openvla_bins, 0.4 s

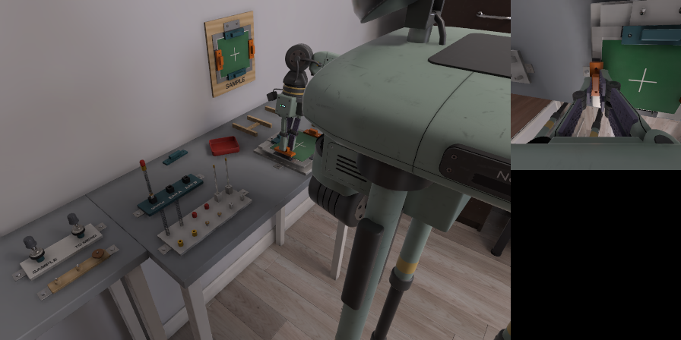R 89 -77 973, -11 90 43, 65 -26 71, 11. Base. Camera 567, -3 -82 -58

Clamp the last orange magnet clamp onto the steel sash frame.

127 128 128 143 135 118 0 128 128 128
